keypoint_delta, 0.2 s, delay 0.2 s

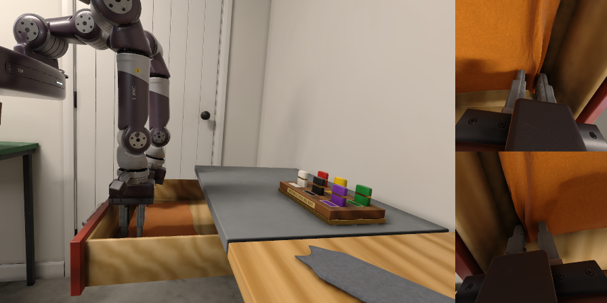R -211 272 527, 0 100 0, 97 0 25, 23. L -263 273 733, -21 98 -5, -94 -22 -25, 20. Base. Camera 978, 1 12 99, 100 -7 0

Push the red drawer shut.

R497489500 L497490500496500498504502501
